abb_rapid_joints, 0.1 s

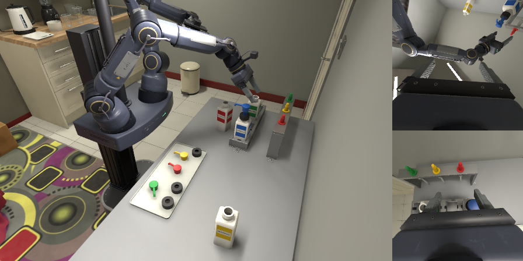R joints -42 51 -2 71 -53 48 66, 605 115 240, 65 2 -76, 3 -100 0, 80. L joints 8 -30 -25 130 59 76 92, 293 208 405, 57 -82 -7, 74 55 -38, 110. Torso joints 526. Base. Camera 766 -763 722, -35 71 -62, 90 44 0
T_ROB_R: MoveAbsJ [-41.8,51.5,-1.6,70.7,-53.1,47.5,65.6], vmax, fine, tool0;
T_ROB_R: g_MoveTo 79.6;
T_ROB_L: MoveAbsJ [7.7,-29.9,-25.3,130.3,59.3,76.2,91.8], vmax, fine, tool0;
T_ROB_L: g_MoveTo 110.0;
Set_torso [525.7];
Set_base [0.0,0.0,0.0];

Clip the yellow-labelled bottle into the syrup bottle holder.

T_ROB_R: MoveAbsJ [-37.5,46.0,-2.6,78.3,-53.8,42.6,63.2], vmax, fine, tool0;
